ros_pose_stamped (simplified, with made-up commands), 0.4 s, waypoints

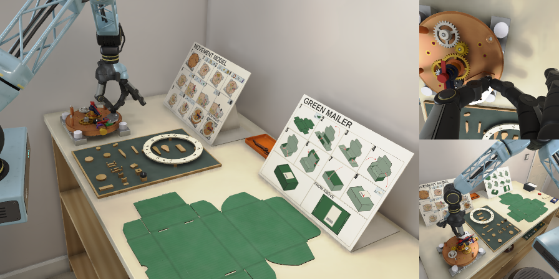R 459 570 89, 0 0 -100, 96 28 0, 0, tips 0 -11 173, 30 109 169, 0 11 176, -30 111 168. Base. Camera 289 -1028 804, 29 83 -47, 95 -31 5
pose: {position: {x: 0.4592, y: 0.5702, z: 0.0885}, orientation: {x: -0.601, y: -0.799, z: -0.001, w: 0.002}}
gripper: {position: 0.0000}
thumb: {thumb_x: 0.0000, thumb_y: -0.0111, thumb_z: 0.1727}
index: {index_x: 0.0303, index_y: 0.1087, index_z: 0.1690}
middle: {middle_x: 0.0000, middle_y: 0.0112, middle_z: 0.1756}
ring: {ring_x: -0.0303, ring_y: 0.1105, ring_z: 0.1680}
base: {forward: 0.0000, left: 0.0000, turn_left: 0.000}

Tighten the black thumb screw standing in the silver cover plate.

pose: {position: {x: 0.4567, y: 0.5690, z: 0.0845}, orientation: {x: -0.875, y: -0.485, z: 0.001, w: 0.000}}
thumb: {thumb_x: 0.0000, thumb_y: -0.0077, thumb_z: 0.1712}
index: {index_x: 0.0303, index_y: 0.1030, index_z: 0.1724}
middle: {middle_x: 0.0000, middle_y: -0.0049, middle_z: 0.1686}
ring: {ring_x: -0.0303, ring_y: 0.1098, ring_z: 0.1692}
base: {forward: 0.0002, left: 0.0002, turn_left: 0.001}
